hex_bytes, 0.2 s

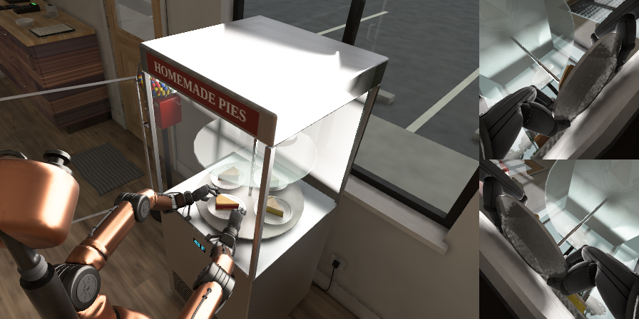R 59 1051 963, 31 51 80, 18 -86 48, 1, tips 11 28 104, 18 40 104, 4 43 105, -11 42 102. L -34 1052 1060, 80 52 31, -49 86 -18, 1, tips 9 -27 104, 18 -39 105, 4 -42 104, -11 -39 102. Camera 1077, 4 62 78, 100 -6 0

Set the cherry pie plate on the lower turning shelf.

7DF7F97FA8077DC812FFF7F27D48128008008008008008008008008007ED80C8008067E77F0FFF7F7821814800800800800800800800800800
